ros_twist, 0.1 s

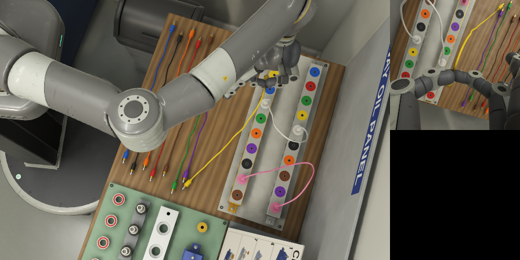R 680 47 213, -5 -33 -94, -99 -9 9, 0, tips 0 -12 158, 30 94 176, 0 6 162, -30 95 176. Base. Camera 543 -364 1408, -2 23 -97, 99 10 0

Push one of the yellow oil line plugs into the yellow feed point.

twist: {linear: {x: 0.092, y: -0.097, z: 0.110}, angular: {x: -0.46, y: -0.21, z: 0.46}}
gripper: {position: 0.000}
thumb: {thumb_x: 0.000, thumb_y: 0.000, thumb_z: 0.000}
index: {index_x: 0.000, index_y: 0.000, index_z: 0.000}
middle: {middle_x: 0.000, middle_y: 0.000, middle_z: 0.000}
ring: {ring_x: 0.000, ring_y: 0.000, ring_z: 0.000}
cmd_vel: {linear: {x: 0.000, y: 0.000}, angular: {z: 0.00}}
